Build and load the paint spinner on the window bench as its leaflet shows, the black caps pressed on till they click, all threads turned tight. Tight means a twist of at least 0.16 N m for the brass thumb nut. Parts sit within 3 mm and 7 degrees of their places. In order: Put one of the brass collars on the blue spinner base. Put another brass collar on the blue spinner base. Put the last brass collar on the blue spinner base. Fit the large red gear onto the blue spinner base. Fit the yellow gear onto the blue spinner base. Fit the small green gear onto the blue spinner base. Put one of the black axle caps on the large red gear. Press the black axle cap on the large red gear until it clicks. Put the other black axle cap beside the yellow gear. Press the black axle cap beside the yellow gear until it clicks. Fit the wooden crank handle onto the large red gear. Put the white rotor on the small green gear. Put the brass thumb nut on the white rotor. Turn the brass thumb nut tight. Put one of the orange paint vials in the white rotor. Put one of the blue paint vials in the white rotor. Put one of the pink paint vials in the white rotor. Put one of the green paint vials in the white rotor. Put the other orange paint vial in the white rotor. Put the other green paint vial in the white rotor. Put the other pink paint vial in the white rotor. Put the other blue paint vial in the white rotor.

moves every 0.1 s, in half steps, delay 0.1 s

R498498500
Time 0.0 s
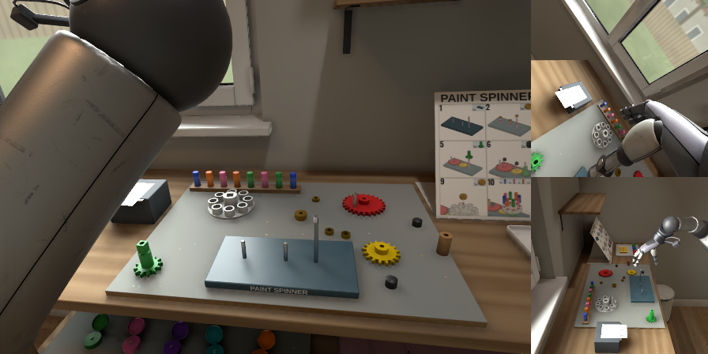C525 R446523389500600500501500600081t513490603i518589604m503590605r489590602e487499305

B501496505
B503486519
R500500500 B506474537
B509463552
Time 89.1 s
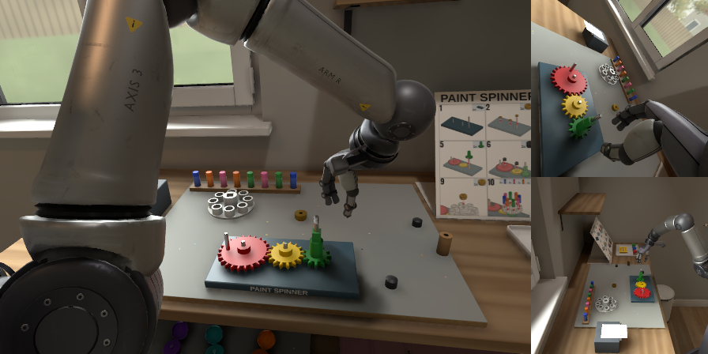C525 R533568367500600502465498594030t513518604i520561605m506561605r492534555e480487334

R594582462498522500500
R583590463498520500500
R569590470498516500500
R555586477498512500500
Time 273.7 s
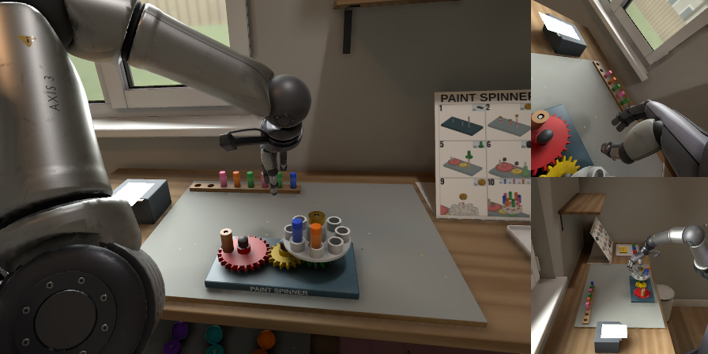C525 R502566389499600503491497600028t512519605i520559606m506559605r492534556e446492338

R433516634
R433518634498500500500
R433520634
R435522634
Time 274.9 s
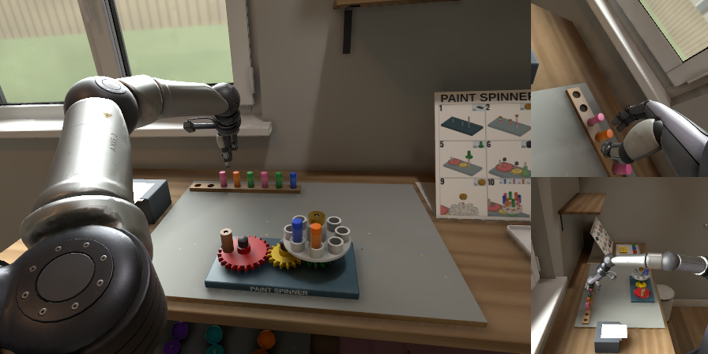C525 R474577449500600500491500600028t513519605i520560606m506559605r492534556e448524362

R487528528
hold
R497504503500500500500
hold
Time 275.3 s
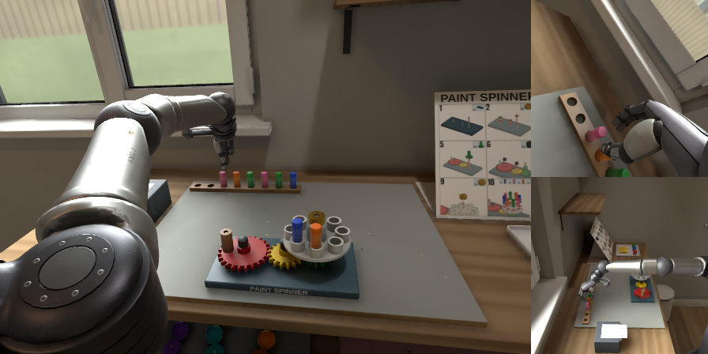C525 R470584458500600500491500600028t513519605i520560606m506559605r492534556e452531365

hold
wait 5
R500496498
R501494496
hold
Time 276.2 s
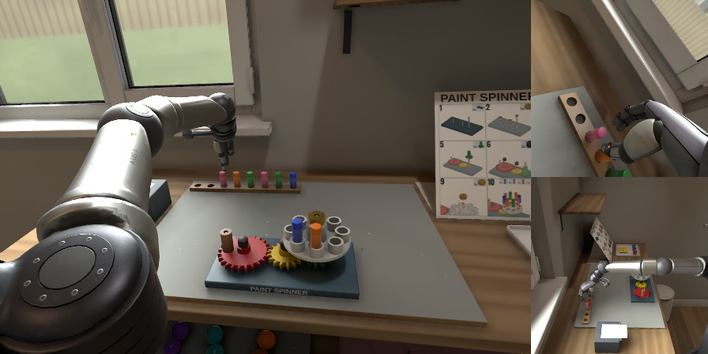C525 R470584458500600500490500600028t513519605i520560606m506559605r492534556e453532365

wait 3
R499498498
hold
hold
R492514500
R487528503
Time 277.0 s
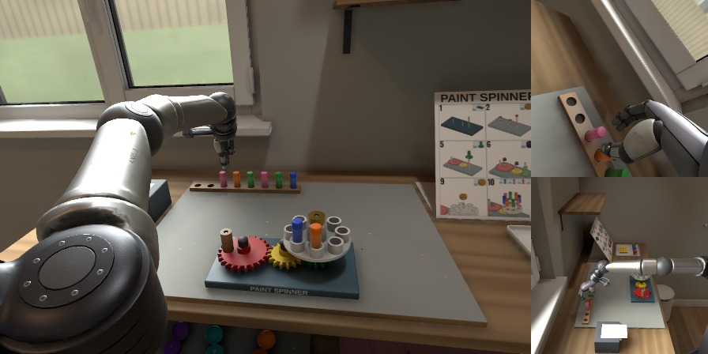C525 R471584458500600500490500600028t513519605i520560606m506559605r492534556e453532365

R484538504
R487534503t500502500i500499500m500499500
R492526500
R494516499
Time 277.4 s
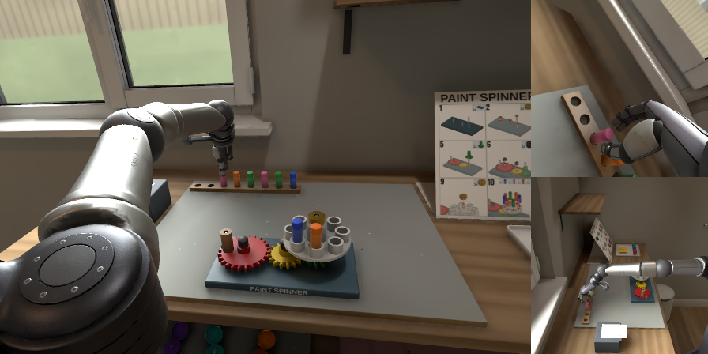C525 R469589459500600500490500600028t513519605i520559606m506559605r492534556e452535366

R496508499i500499500
hold
hold
Rt500505500i500495500m500495500
